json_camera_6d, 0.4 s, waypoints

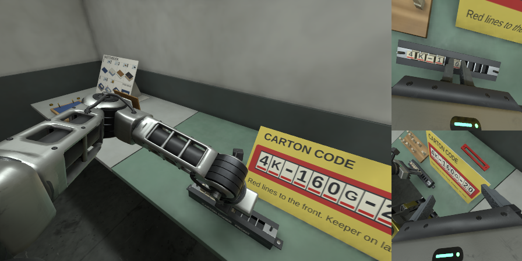R 451 64 198, -23 34 91, 93 -20 31, 110. L 104 200 454, 24 58 78, 81 33 -49, 15. Base. Head 29 34. Camera 477, 0 -83 -55
{"right": {"position": [0.451, 0.064, 0.198], "rotation": [-0.290, -0.919, 0.265, 0.929, -0.205, 0.307], "gripper": 0.110}, "left": {"position": [0.104, 0.200, 0.454], "rotation": [0.539, -0.747, 0.389, 0.808, 0.327, -0.491], "gripper": 0.015}, "base": [0.000, 0.000, 0.000], "head": [0.499, 0.588]}

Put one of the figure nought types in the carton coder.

{"right": {"position": [0.451, 0.064, 0.198], "rotation": [-0.292, -0.919, 0.265, 0.929, -0.206, 0.308], "gripper": 0.110}, "left": {"position": [0.104, 0.206, 0.458], "rotation": [0.539, -0.747, 0.389, 0.808, 0.327, -0.490], "gripper": 0.010}, "base": [0.000, 0.000, 0.000], "head": [0.499, 0.588]}
